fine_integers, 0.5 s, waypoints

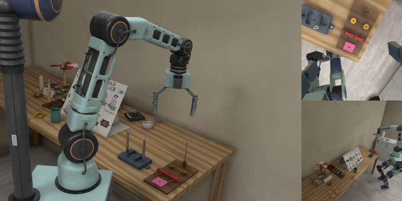R 338 -317 301, 0 0 -100, 0 -100 0, 138. Base. Camera -820 -218 798, 93 0 -36, 3 -100 7
33793,-31708,30078,-31411,-2,-9,13800,0,0,0

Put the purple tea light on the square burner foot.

33798,-31704,30065,-31414,-6,8,13800,6853,8396,-517
